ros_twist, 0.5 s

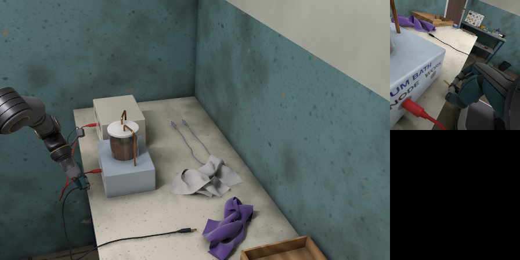R 443 259 27, 43 1 -90, 2 -100 0, 2, tips 16 28 91, 16 47 92, 6 38 53. Base. Camera 406 -818 836, 29 82 -50, 95 -31 4

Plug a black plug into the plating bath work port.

twist: {linear: {x: 0.024, y: -0.002, z: 0.004}, angular: {x: 0.00, y: 0.17, z: 0.02}}
gripper: {position: 0.000}
thumb: {thumb_x: 0.000, thumb_y: 0.000, thumb_z: 0.000}
index: {index_x: 0.000, index_y: 0.000, index_z: 0.000}
middle: {middle_x: 0.000, middle_y: 0.000, middle_z: 0.000}
cmd_vel: {linear: {x: 0.000, y: 0.000}, angular: {z: 0.000}}
